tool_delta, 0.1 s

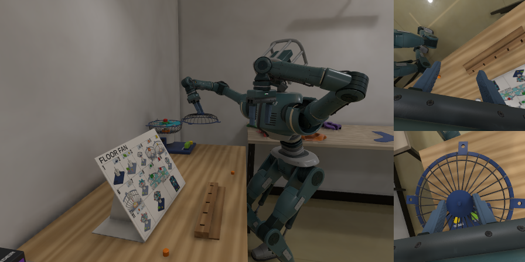R 22 235 1548, 41 90 -11, -28 0 -96, 49. L 244 175 901, -1 100 0, -87 0 -50, 68. Base. Camera 507, 0 23 97, 100 0 0

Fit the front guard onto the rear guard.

R472504479487499530490 L500500500 B500500500
